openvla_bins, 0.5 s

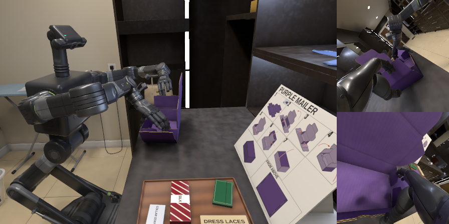R -64 69 948, 13 94 33, 84 7 -54, 96, tips 15 -24 116, 21 122 114, 4 120 117, -12 115 116, -28 112 96. L -22 -77 1152, 19 97 -14, 12 12 99, 54, tips 15 -12 125, 24 -81 125, 6 -81 125, -10 -40 66, -21 -39 59. Base. Camera 484, -4 -92 -39

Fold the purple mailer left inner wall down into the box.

128 128 128 128 128 128 255 128 128 128 128 129 127 128 128 128 128 128 128 128 128 128 124 151 95 128 128 128 143 128 128 128 128 128 128 129 128 129 128 128 128 128 128 128 128 128 128
